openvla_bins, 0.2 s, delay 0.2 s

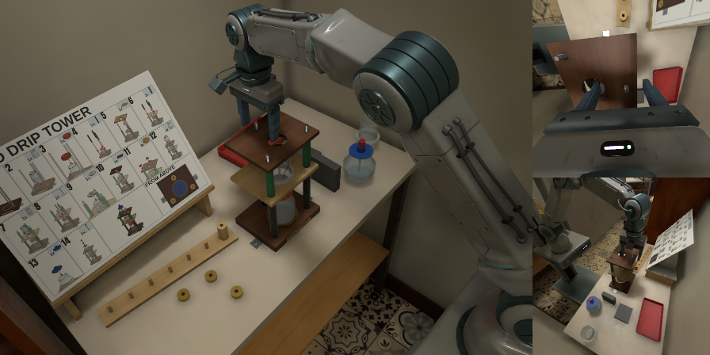R -15 -108 918, 7 72 70, -72 -45 53, 76. Camera 844, -7 -71 -70

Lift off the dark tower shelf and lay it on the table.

128 128 128 128 128 128 84
